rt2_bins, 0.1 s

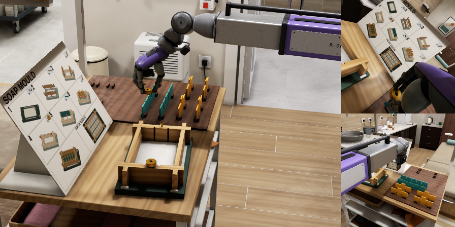R 759 -229 126, 0 -1 -100, 100 10 0, 22, tips 15 28 122, 21 66 123, 3 65 124, -8 31 79, -18 32 70. Base. Camera 880 1364 851, -11 -89 -45, -99 11 1

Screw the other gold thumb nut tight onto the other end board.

0 125 142 128 128 128 153 235 128 128 128 128 128 128 128 128 128 128 128 128 128 128 128 128 128 128
